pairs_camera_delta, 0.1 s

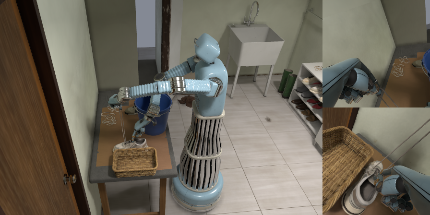R -132 204 1944, 36 72 60, -93 31 19, 0, tips 34 119 86, 32 167 127, 6 63 69, -9 58 63, -21 58 57. L -265 2 1751, 23 73 64, 74 30 -60, 0, tips 16 -85 124, 18 -93 128, 6 -70 80, -10 -65 57, -22 -62 51. Camera 1477, 1 -79 -61

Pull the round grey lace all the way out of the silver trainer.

R: position x=-1 y=+12 z=+9 rotation rx=-0.1 ry=+0.0 rz=+0.0 thumb thumb_x=+0 thumb_y=+0 thumb_z=+0 index index_x=+0 index_y=+0 index_z=+0 middle middle_x=+0 middle_y=+0 middle_z=+0 ring ring_x=+0 ring_y=+0 ring_z=+0 little little_x=+0 little_y=+0 little_z=+0 | L: position x=+1 y=-5 z=-3 thumb thumb_x=+3 thumb_y=-20 thumb_z=-10 index index_x=+4 index_y=+22 index_z=-10 middle middle_x=+1 middle_y=+1 middle_z=-4 ring ring_x=+0 ring_y=+0 ring_z=+0 little little_x=+1 little_y=+0 little_z=+0
